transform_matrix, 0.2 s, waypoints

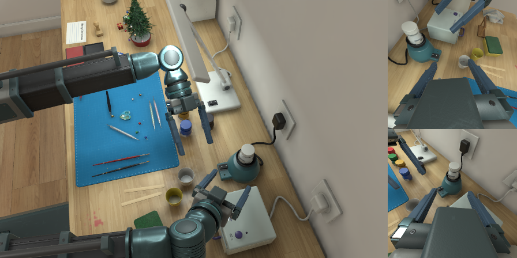R 744 -104 114, 59 59 -56, 71 -70 1, 80. L 692 30 94, 9 -76 -64, -94 -28 19, 80. Camera 585 -366 820, 13 52 -84, 97 -25 0
right matrix: 0.382 0.715 0.586 0.744 0.407 -0.699 0.588 -0.104 0.830 0.014 -0.558 0.114; gripper: 0.080
left matrix: 0.327 -0.941 0.093 0.692 -0.587 -0.279 -0.760 0.030 0.740 0.194 -0.644 0.094; gripper: 0.080

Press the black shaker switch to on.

done
